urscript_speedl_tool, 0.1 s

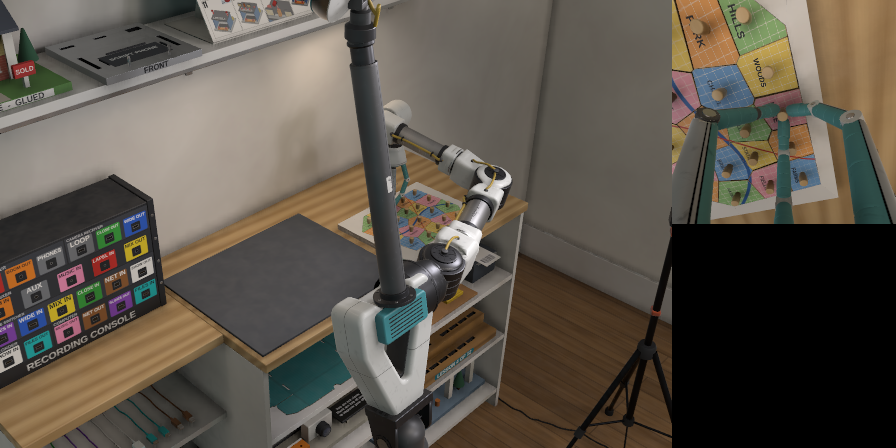R 166 1300 2194, 0 100 0, -1 0 100, 8, tips 0 -12 199, 8 4 199, -9 5 199. Base. Camera 1332, 0 53 85, 100 0 0

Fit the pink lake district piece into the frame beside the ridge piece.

speedl(in_tool([0.000, -0.002, 0.003, 0.00, 0.00, 0.00]), a=5)
rq_move(255)
set_thumb([0.000, -0.015, 0.007])
set_index([0.024, 0.013, 0.010])
set_middle([-0.024, 0.012, 0.008])
set_base([0.000, 0.000, 0.00])
